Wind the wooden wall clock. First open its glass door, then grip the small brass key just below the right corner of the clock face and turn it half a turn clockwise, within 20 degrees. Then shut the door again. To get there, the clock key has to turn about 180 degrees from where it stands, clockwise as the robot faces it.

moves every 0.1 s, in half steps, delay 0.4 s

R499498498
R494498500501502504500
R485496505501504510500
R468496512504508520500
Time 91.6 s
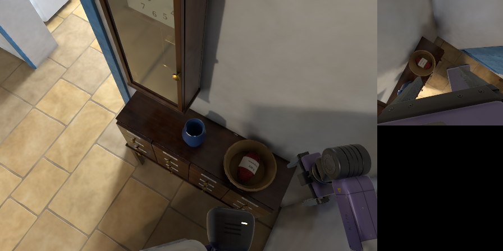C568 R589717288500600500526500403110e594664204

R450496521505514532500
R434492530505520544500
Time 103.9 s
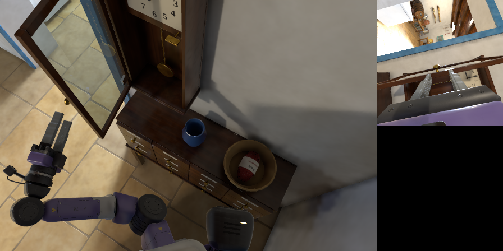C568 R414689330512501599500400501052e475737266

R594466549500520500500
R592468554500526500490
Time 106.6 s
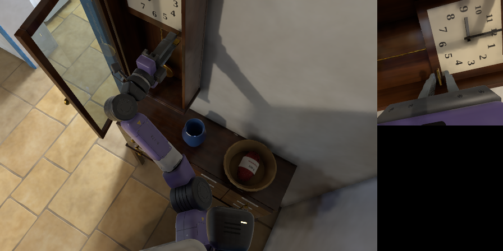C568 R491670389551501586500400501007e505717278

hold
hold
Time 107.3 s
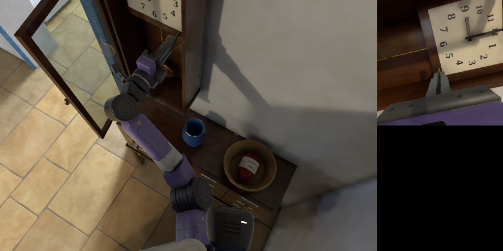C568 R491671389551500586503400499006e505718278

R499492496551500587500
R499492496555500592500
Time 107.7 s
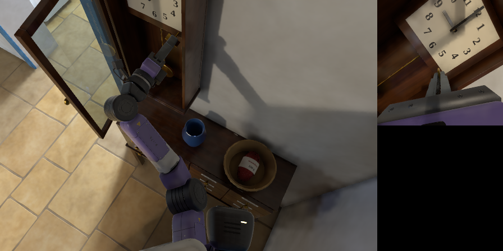C568 R491671389551501586546415474006e500721277

R499490496555500592500
R501490496558500593500
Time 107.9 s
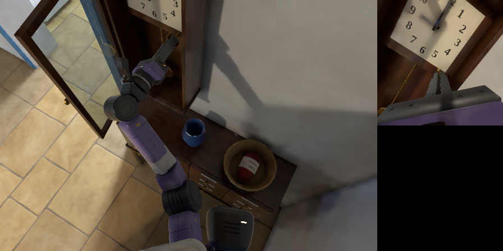C568 R491671389551501586571443459006e497723276

R501490496558500593500
R501490496556502594500
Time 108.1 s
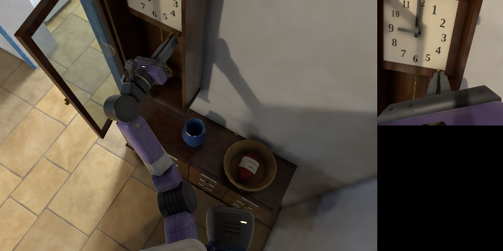C568 R491671389550501586585480451006e493725275

R501490496555502592500
R503490495554502590500
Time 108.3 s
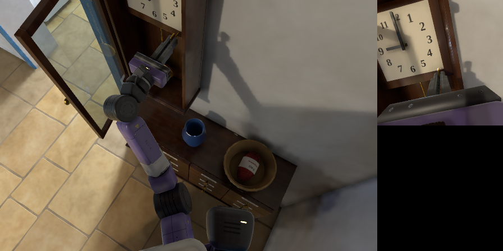C568 R491671389550501586584521451006e489726274

R503490495551502587500
R503492495545502574500
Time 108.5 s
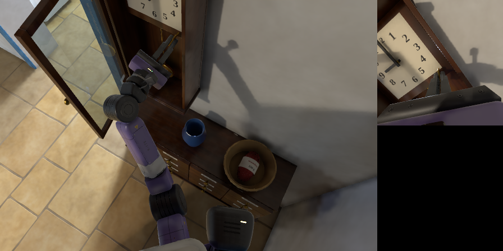C568 R491671389550501587570558459006e486727273

R503492495534502559500
R503492495524502537500
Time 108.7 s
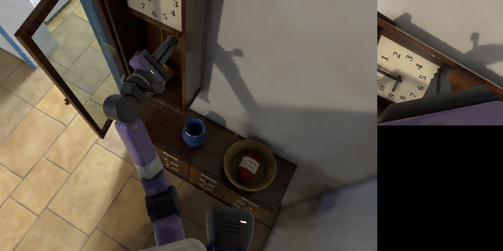C568 R491671389550501587545585474006e483728272

R503492495513502521523
R503492495507502510500
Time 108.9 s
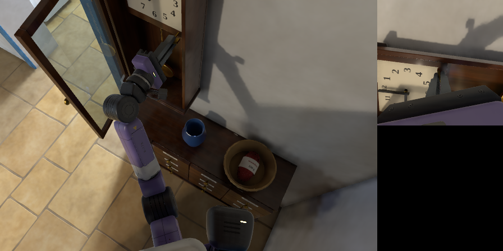C568 R491671389550500587518598489006e480728272

hold
hold
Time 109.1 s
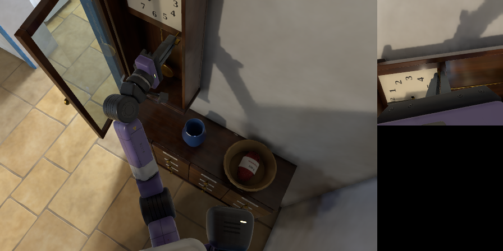C568 R491671389550500587502600498006e479728271

hold
R499504498
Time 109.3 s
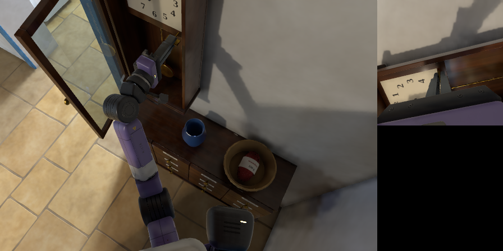C568 R491670389550499587498600502014e479728271

hold
hold
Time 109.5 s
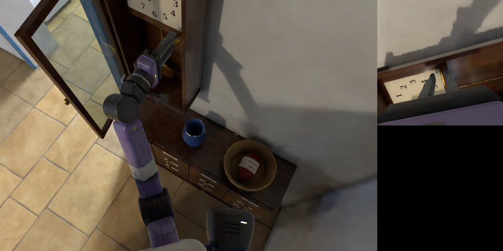C568 R491669389550499586498600502029e479728271

R499498498
R499498496
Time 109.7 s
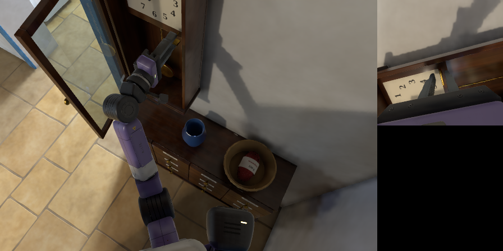C568 R491670389551500586498600502029e479728271

R495496491498500499500
R490498482496500495500
R481496466
R475496451
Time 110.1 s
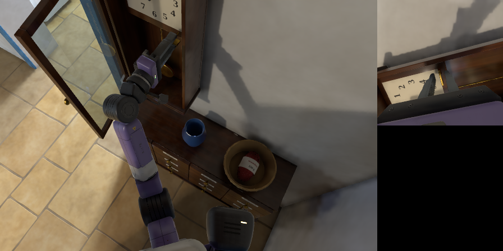C568 R491670389551500586498600502029e479728271

R467496441
R462498436
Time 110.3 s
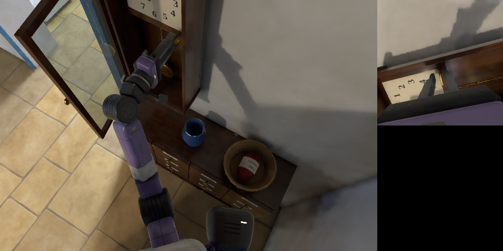C568 R491670388551500586499600500029e478729271

R456500430
R452502425500500500503
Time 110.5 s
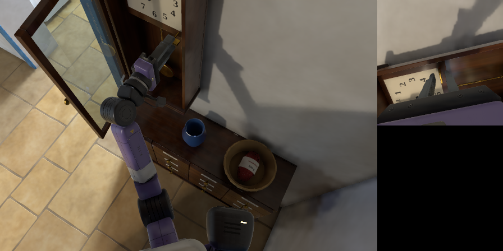C568 R488670384550500586500600500029e477731269

R447506420500498500500
R439508416500496500510
